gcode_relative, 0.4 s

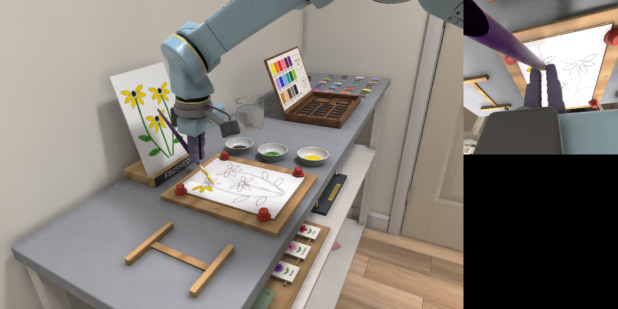R 674 205 73, 7 -1 -100, 1 -100 1, 7. Camera 304 664 355, 48 -76 -44, -86 -51 -5

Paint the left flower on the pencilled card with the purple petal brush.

G91 G1 X-1.5 Y-2.9 Z-2.6 A0.0 B0.0 C0.0 S0.1
